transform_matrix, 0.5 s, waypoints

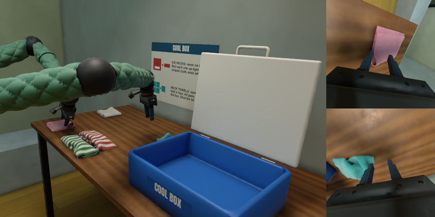R 833 -482 131, 13 -3 -99, 34 94 1, 40. L 587 -50 63, 12 59 -80, 14 79 60, 42. Camera -76 -1317 525, 74 61 -27, 64 -77 3
right matrix: -0.931 0.340 0.132 0.833 0.339 0.940 -0.033 -0.482 -0.135 0.014 -0.991 0.131; gripper: 0.040
left matrix: -0.983 0.143 0.117 0.587 0.185 0.786 0.590 -0.050 -0.008 0.601 -0.799 0.063; gripper: 0.042

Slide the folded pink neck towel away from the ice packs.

right matrix: -0.931 0.341 0.132 0.833 0.339 0.940 -0.034 -0.482 -0.135 0.013 -0.991 0.131
left matrix: -0.983 0.174 0.060 0.599 0.184 0.937 0.298 -0.015 -0.005 0.304 -0.953 0.087; gripper: 0.070
